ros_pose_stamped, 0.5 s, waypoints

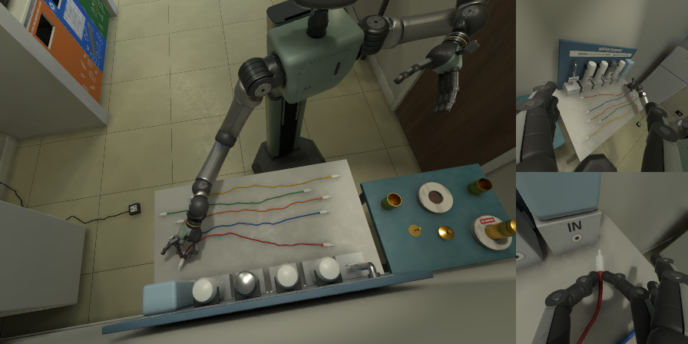R 463 -755 56, 50 -62 -61, -66 -72 20, 2, tips 0 -13 145, 23 77 145, 0 7 147, -23 78 145. L 426 127 535, 46 -81 -37, -77 -57 30, 126, tips 0 76 145, 23 -74 147, 0 -74 147, -23 -74 147. Base. Camera 703 -467 1138, -38 12 -92, 40 91 -5
right_pose: {position: {x: 0.4635, y: -0.7550, z: 0.0563}, orientation: {x: 0.850, y: -0.285, z: 0.373, w: 0.240}}
right_gripper: {position: 0.0017}
right_thumb: {thumb_x: 0.0000, thumb_y: -0.0125, thumb_z: 0.1446}
right_index: {index_x: 0.0230, index_y: 0.0772, index_z: 0.1451}
right_middle: {middle_x: 0.0000, middle_y: 0.0068, middle_z: 0.1465}
right_ring: {ring_x: -0.0230, ring_y: 0.0779, ring_z: 0.1452}
left_pose: {position: {x: 0.4263, y: 0.1269, z: 0.5345}, orientation: {x: 0.773, y: -0.294, z: 0.433, w: 0.358}}
left_gripper: {position: 0.1261}
left_thumb: {thumb_x: 0.0000, thumb_y: 0.0758, thumb_z: 0.1449}
left_index: {index_x: 0.0230, index_y: -0.0741, index_z: 0.1465}
left_middle: {middle_x: 0.0000, middle_y: -0.0741, middle_z: 0.1465}
left_ring: {ring_x: -0.0230, ring_y: -0.0741, ring_z: 0.1465}
base: {forward: 0.0000, left: 0.0000, turn_left: 0.000}

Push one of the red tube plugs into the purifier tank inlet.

right_pose: {position: {x: 0.4847, y: -0.7602, z: 0.0516}, orientation: {x: 0.894, y: -0.122, z: 0.389, w: 0.186}}
right_gripper: {position: 0.0000}
right_thumb: {thumb_x: 0.0000, thumb_y: 0.0007, thumb_z: 0.1387}
right_index: {index_x: 0.0230, index_y: 0.0773, index_z: 0.1451}
right_middle: {middle_x: 0.0000, middle_y: -0.0141, middle_z: 0.1356}
right_ring: {ring_x: -0.0230, ring_y: 0.0772, ring_z: 0.1448}
left_pose: {position: {x: 0.4266, y: 0.1263, z: 0.5344}, orientation: {x: 0.773, y: -0.294, z: 0.433, w: 0.358}}
base: {forward: 0.0000, left: 0.0001, turn_left: 0.000}
